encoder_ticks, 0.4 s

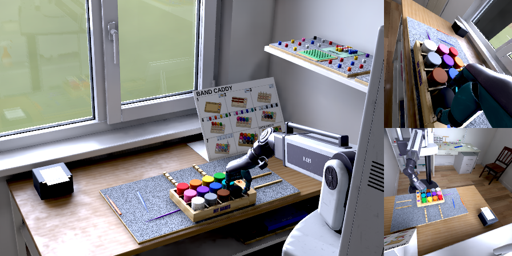R joints 30 73 61 38 -58 -77, 585 -190 69, 0 0 -100, 86 50 0, 24, tips 14 15 122, 15 75 123, 7 33 70, -8 29 65, -16 31 56. Torso joints 691. Base. Camera -386 1013 1000, 64 -65 -41, -70 -71 3
2390,2874,61,2479,1384,1177,24,14,15,122,15,75,123,7,33,70,-8,29,65,-16,31,56,691,0,0,2048

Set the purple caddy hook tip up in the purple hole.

2390,2884,58,2475,1375,1186,32,15,11,122,15,83,123,6,35,82,-8,30,73,-18,32,69,691,0,0,2048
